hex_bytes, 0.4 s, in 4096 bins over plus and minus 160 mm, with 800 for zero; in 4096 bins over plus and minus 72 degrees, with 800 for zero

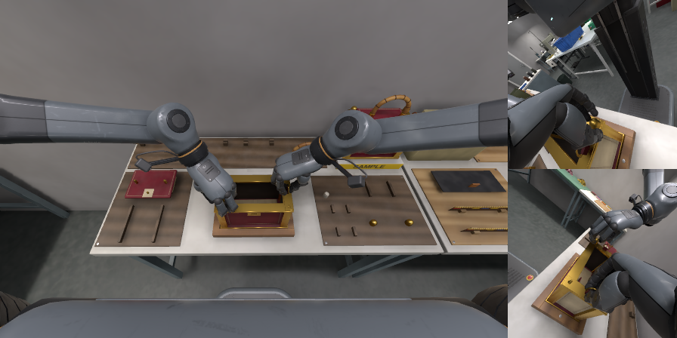R 88 479 272, -1 100 0, -100 -1 0, 0, tips 16 37 123, 24 55 125, 6 52 123, -14 42 57. L -91 476 226, 0 100 0, -77 0 64, 24, tips 17 -27 123, 25 -67 125, 6 -67 124, -13 -40 67. Base. Head 0 55. Camera 1405, 0 82 57, 100 0 0

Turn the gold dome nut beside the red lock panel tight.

800800800800800800FF68008008008008008008008008008008008007EE8048008007FF824DB48007CD8007FE847801800833800800800800800800800800800
